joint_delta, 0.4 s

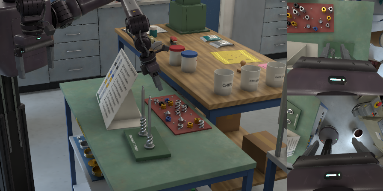R joints -19 142 48 117 -77 49 154, 396 -199 468, 0 0 -100, 0 -100 0, 110. L joints 126 58 -138 110 -67 -8 7, 500 359 247, 27 21 -94, 75 -65 7, 34. Torso joints 828. Base. Camera 1398 -1026 924, -53 75 -40, 82 58 0

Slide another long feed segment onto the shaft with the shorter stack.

R499500500500501498501500 L376613604388573561180500 T501 B500500500
